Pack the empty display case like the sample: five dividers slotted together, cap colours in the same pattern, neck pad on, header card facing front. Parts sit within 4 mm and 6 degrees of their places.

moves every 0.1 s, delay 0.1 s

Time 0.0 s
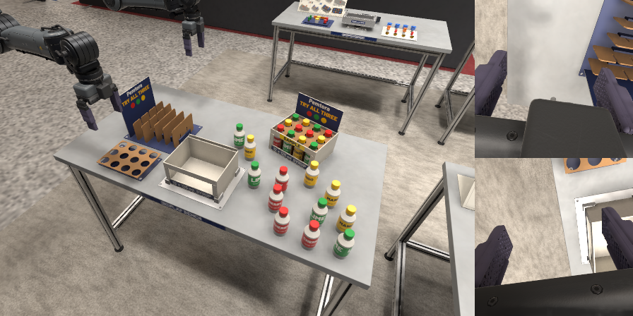C544 R398631433500600500546500589094e321583480 L457632563500600500454500411094e374586598

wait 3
Le498500495
hold
Le500499494
hold
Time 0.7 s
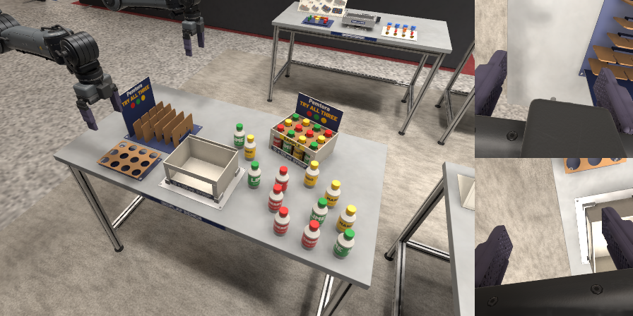C544 R398631433500600500546500589094e321583480 L457632563500600500454500411094e374586596

Le502498494
hold
L501498501e504497494
L505494505500498500500e506497495
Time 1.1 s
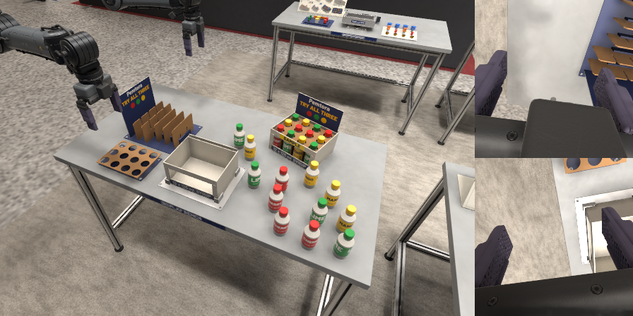C544 R398631433500600500546500589094e321583480 L457632563500600500454500411094e375585594

L512487510499495499500e508496497
L519479516499492499500
L523473520499490499500
L526470522499488498500
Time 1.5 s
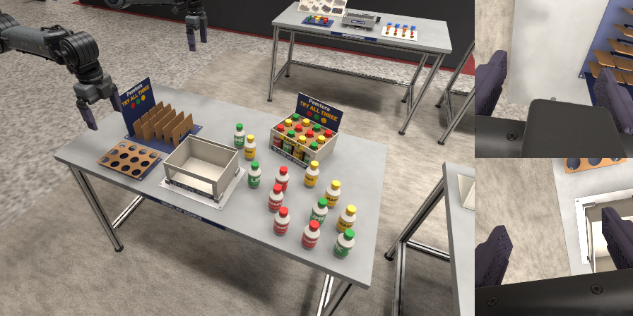C544 R398631433500600500546500589094e321583480 L464625568502600499463499407094e380582593

L526470523499488498500e522488498
L525470523499489498500e524486497
L523473520499490498500e521487500
L517480516499492499500
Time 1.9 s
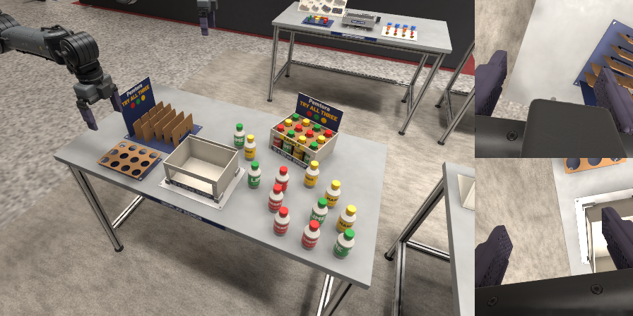C544 R398631433500600500546500589094e321583480 L475611577505600497479498402094e390577592

L512487510500495499500
L506494505
hold
hold
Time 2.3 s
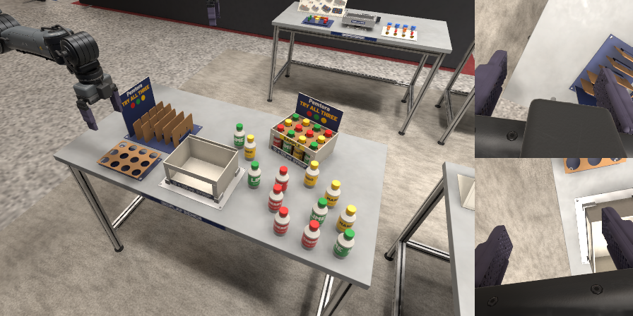C544 R398631433500600500546500589094e321583480 L480607581506600497485498401094e393575593

hold
B500498503
B501494509
B503489516
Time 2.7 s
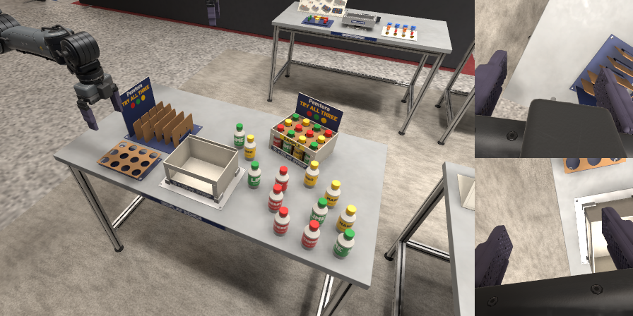C544 R399631433500600500545500589094e322583479 L479607582506600497487498401094e392575593

B505483524
B506477533
B508472540
B509468546
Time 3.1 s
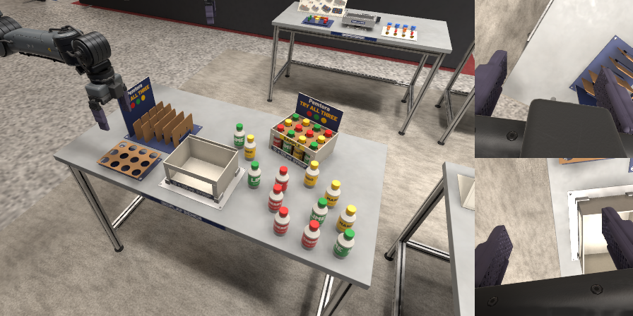C544 R409631433500600500536500593094e327583471 L474607589507600498496498400094e386575591

B510464552
B512460559
B513456565
B514453569
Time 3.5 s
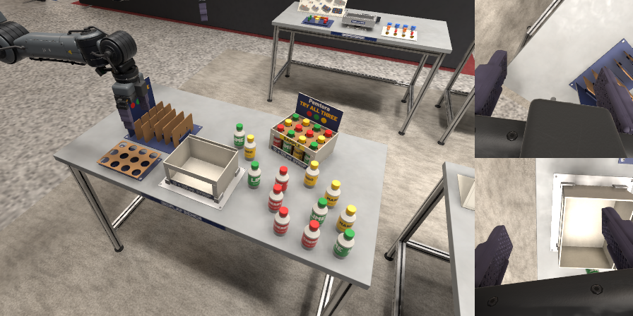C544 R427631435500600500519500598094e340583458 L464607600507600499514498401094e377575587

B515450572
B517448576
B517446578
B517445580
